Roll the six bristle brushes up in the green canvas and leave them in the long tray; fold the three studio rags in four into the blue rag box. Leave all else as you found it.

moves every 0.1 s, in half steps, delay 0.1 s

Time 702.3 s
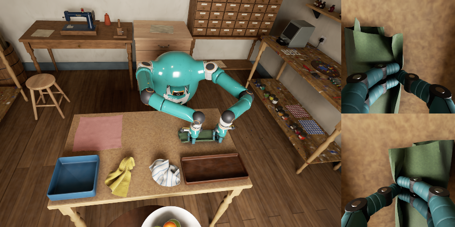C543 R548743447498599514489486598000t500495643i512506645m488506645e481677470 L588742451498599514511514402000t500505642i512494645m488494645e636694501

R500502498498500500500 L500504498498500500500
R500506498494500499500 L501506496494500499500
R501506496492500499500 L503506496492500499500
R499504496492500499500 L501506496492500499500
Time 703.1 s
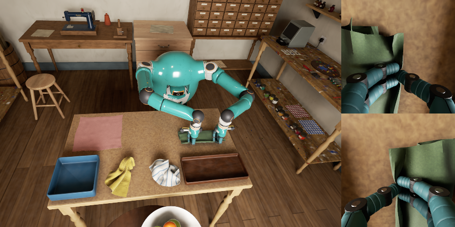C543 R548744445499600505489495599000t500494643i512507645m488507645e480676470 L588743449499600505511505401000t500506643i512493645m488493645e638694502

R501500492492500499500t500489502i500510501m500510501 L501500492492500499500t500511503i500491502m500491502
R501500490494500499500t500495500i500505500m500505500 L501502490494500499500t500506501
R502500488496500499500t500496500i500504500m500504500 L502500488496500499500t500504500i500496500m500496500
R502500486496500499500t500497500i500503500m500503500 L502500486496500499500t500503500i500497500m500497500
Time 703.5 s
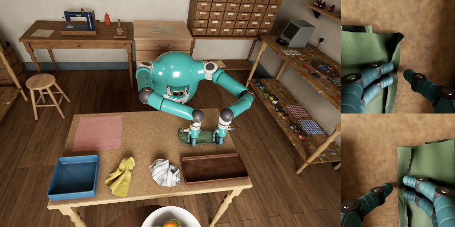C543 R548744443500600500489500599016t500483645i512516646m488516646e479675470 L589744447500600500511500401017t500518646i512484647m488484647e638694503

R502500484496500499500 L502500484496500499500t500502500
R502500482496500499500t500498500i500502500m500502500 L502500482t500502500i500498500m500498500
R502500482 L502500482498500500500
R502500484498500500500t500499500i500502500m500502500 L502500484i500498500m500498500
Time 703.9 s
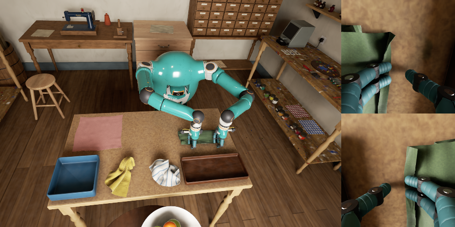C543 R549744439500600497489503599022t500480645i512519647m488519646e480675470 L589743443500600498511498401022t500520646i512481647m488481647e637694501

R502500488t500499500i500501500 L502500488498500500500t500501500
R501500492t500496500i500504500m500504500 L501500492t500503500i500496500m500496500
R503496496t500497500i500503500m500503500 L501496496t500503500i500497500m500497500
R502490500t500496500i500504500m500504500 L498490498t500504500i500497500m500496500
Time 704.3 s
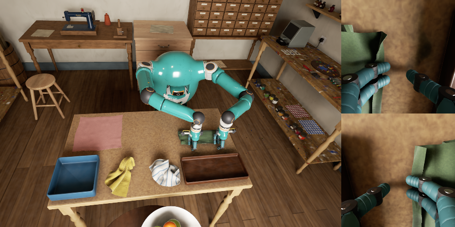C543 R549744437500600497489503599026t500478645i512521647m488521646e481676470 L589743441500600497511497401026t500522646i512479647m488479647e636694501

R504482503502500500500t500496500i500504500m500504500 L498482502502500500500t500504500i500496500m500496500
R504478503504500499500t500496500i500504500m500504500 L497478504504500501500t500504500
R506478503504500501500t500496500i500504500m500504500 L498478502504500501500t500505500i500495500m500496500
R506478501504500501500t500496500i500504500m500504500 L497478504504500501500
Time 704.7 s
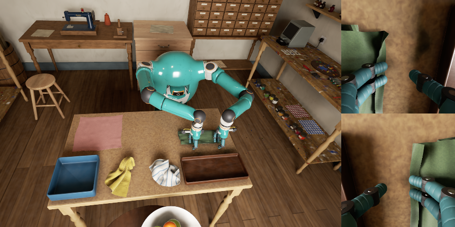C543 R550740437500600499489501599036t500473645i512526647m488526647e482674471 L589739441500600499511499401036t500527646i512474647m488475647e635692500

R507482507t500495500i500505500m500505500 L497480508t500505500i500495500m500495500
R504484513 L496484512t500503500
R504484519t500496500i500505500m500505500 L495486520t500505500i500495500m500495500
R505484525t500496500 L495484526t500503500
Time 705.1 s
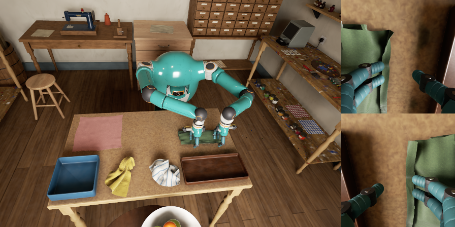C543 R551736439500600500489500599045t500468645i512530647m488530647e483673471 L588736443500600500511500401044t500531646i512470647m488470647e635691500

R504488529t500495500i500505500m500505500 L494486529t500505500i500495500m500495500
R504490533 L492490531t500503500
R504492533t500495500i500505500m500505500 L492492533t500505500i500495500m500494500
R504494533 L494494533m500496500
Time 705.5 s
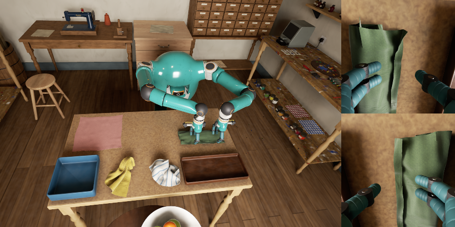C543 R552734446500600500489500599054t500464645i512535647m488535647e481670471 L587733450500600500511500401053t500536646i512466647m488466647e638690502

R504498533t500495500i500505500m500505500 L494498533t500506500i500494500m500494500
R503502535 L494502533t500503500i500496500m500497500
R503504537t500495500i500506500m500506500 L491504535t500506500i500494500m500494500e514494514
R503504537500500502500i500504500m500504500 L491504537t500504500i500496500m500496500
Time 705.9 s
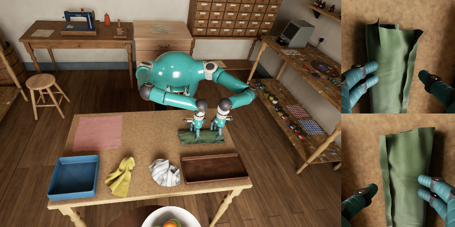C543 R553733454501600500489500599065t500458645i512540647m488540647e480668471 L585733458500600500511500401064t500541646i512460647m488460647e642689505

R502504531t500494500i500506500m500506500 L494502533t500506500i500494500m500494500
R501504524t500496500 L497504526
R500502512 L498502514
hold
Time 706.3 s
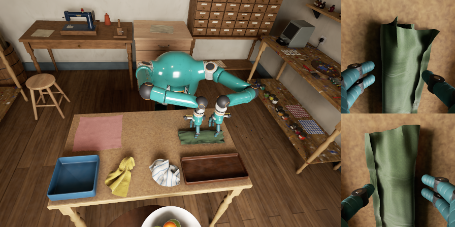C543 R554734459500600500489500599075t500454645i512545647m488545647e480668471 L584733464500600500511500401074t500546646i512455647m488455647e644689507

hold
R500500500
hold
R499500504 L500500502 B501500500
R499500508 L499500506 B503500500
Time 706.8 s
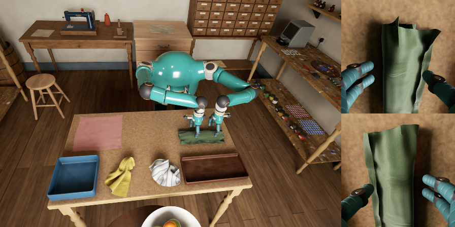C543 R554734459500600500489500599075t500453645i512546647m488546647e480668471 L584733464500600500511500401076t500547646i512454647m488455647e644689508

R499500510 L499500510 B505500500
R498500514 L498500514 B508500500
R498500518 L498500518 B510500500
R497500520 L497500522 B511500500
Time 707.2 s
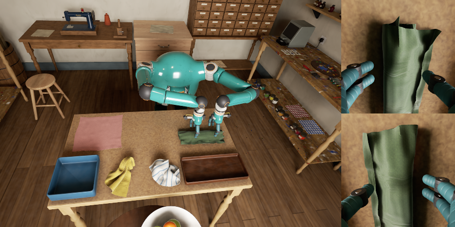C543 R554734460500600500489500599076t500453645i512546647m488546647e479667468 L584733464500600500511500401076t500547646i512454647m488455647e645689505

R497500524 L497502524 B512500500
R496500530 L496500528 B514500500
R494500529 L496500530 B515500500
R494502529e494488503 L496500530 B516500500
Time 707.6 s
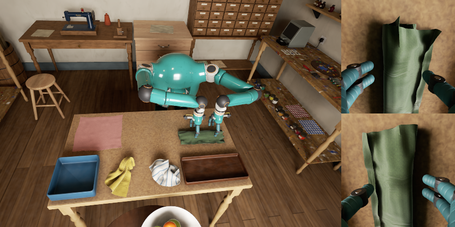C543 R554734460500600500489500599076t500453645i512546647m488546647e479667464 L584733464500600500511500401076t500547646i512454647m488454647e647689503

R496500530 L496500532 B516500500
R496500532 L496500532 B516500500
R496500532 L496500532 B515500500
R496500530 L494500529 B514500500
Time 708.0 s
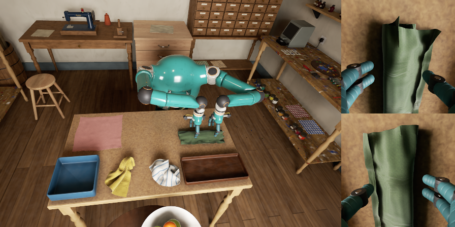C543 R554734459500600500489500599076t500453645i512546647m488546647e479665458 L584733464500600500511500401076t500547646i512454647m488454647e650688498

R496500528 L496500528 B514500500
R497500526 L497500526 B513500500
R497500522 L497500522 B512500500
R497500520 L497500520 B510500500
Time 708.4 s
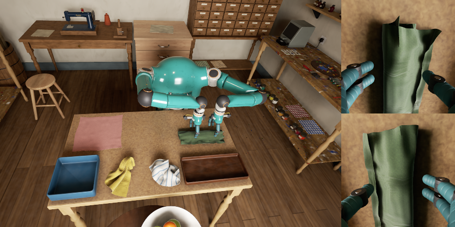C543 R554734459500600500489500599076t500453645i512546647m488546647e480664450 L584733464500600500511500401076t500547646i512454647m488454647e652688493

R498500516 L498500516 B507500500
R498500512 L498500512 B505500500
R499500508 L499500508 B504500500
hold
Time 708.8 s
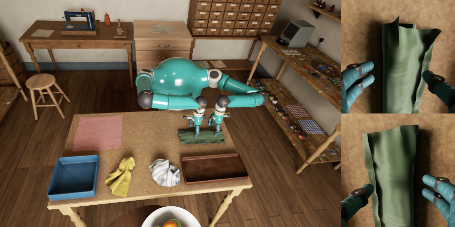C543 R554734460500600500489500599076t500453645i512546647m488546647e480663448 L584733464500600500511500401076t500547646i512454647m488454647e653688491

L500500500
hold
hold
hold
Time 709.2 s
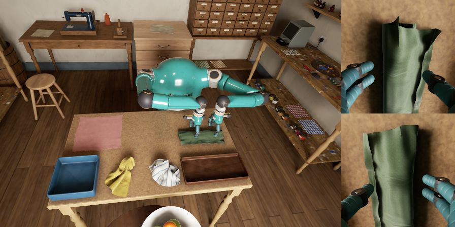C543 R554734460500600500489500599076t500453645i512546647m488546647e480663448 L584733464500600500511500401076t500547646i512454647m488454647e653687491

hold
R499504506t500502500i500499500m500499500 L499506504t500499500i500501500m500501500
R498510512502500500500t500506500i500496500m500496500 L499510510502500500500t500495500i500503500m500504500
R498514512t500505500i500495500m500495500 L498514512i500504500m500505500
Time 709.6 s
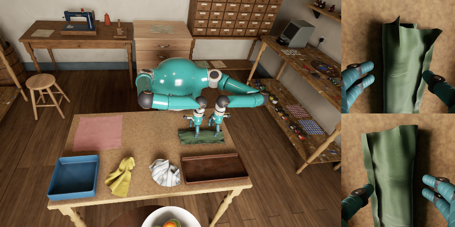C543 R554735460500600500489500599075t500454645i512546647m488546647e480663448 L584734465500600500511500401075t500547646i512454647m488455647e653688491

R499514510t500501500i500499500m500499500 L499516508t500499500i500501500m500501500
R499514504t500505500i500496500m500496500 L500516502t500495500i500504500m500504500
R500516498t500497500i500502500m500502500 L498516498t500500499i500501500m500501500
R501516494 L499516494t500501500m500500499
